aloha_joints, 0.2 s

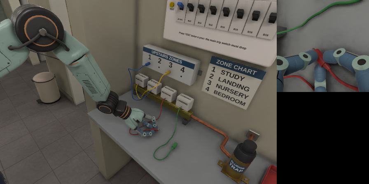R joints 15 52 99 -128 33 -21, 588 -287 15, 49 -60 -64, -40 50 -77, 13, tips 0 -17 146, 12 2 144, -13 2 144. Torso joints 290. Camera 118 -540 584, 67 48 -56, 60 -80 3
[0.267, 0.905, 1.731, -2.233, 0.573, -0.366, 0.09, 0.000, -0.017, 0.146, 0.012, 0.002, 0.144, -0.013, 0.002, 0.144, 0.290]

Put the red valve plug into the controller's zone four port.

[0.270, 0.863, 1.762, -2.223, 0.565, -0.381, 0.00, 0.000, -0.017, 0.146, -0.003, 0.000, 0.137, 0.003, 0.000, 0.136, 0.290]
